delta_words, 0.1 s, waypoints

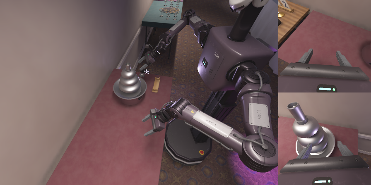R 0 696 912, -75 66 -11, -12 2 99, 88. L 24 727 375, -67 74 -7, -11 0 99, 80. Base. Camera 984, -1 75 66, 100 2 0

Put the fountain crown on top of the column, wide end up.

R right 17 down 58 away 53 cw 10 tipright 2 L right 0 tipaway 0 B500501500
